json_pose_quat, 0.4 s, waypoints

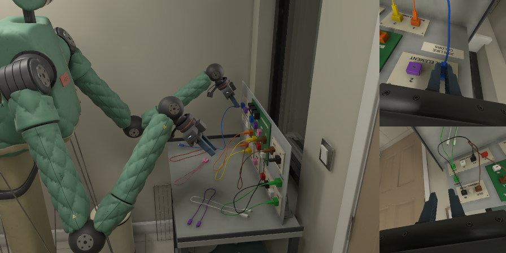R 683 -299 335, 66 -14 -74, 21 98 0, 24. L 904 292 255, 54 0 -84, -1 100 0, 10. Base. Camera 501 -1434 983, 8 90 -44, 99 -10 -2
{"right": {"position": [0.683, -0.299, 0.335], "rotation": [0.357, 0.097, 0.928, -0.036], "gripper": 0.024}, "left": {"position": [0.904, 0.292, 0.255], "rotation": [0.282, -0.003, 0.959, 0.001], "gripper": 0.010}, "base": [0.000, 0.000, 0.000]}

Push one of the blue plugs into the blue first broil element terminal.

{"right": {"position": [0.682, -0.299, 0.336]}, "left": {"position": [0.916, 0.292, 0.256], "rotation": [0.290, -0.003, 0.957, 0.001], "gripper": 0.000}}
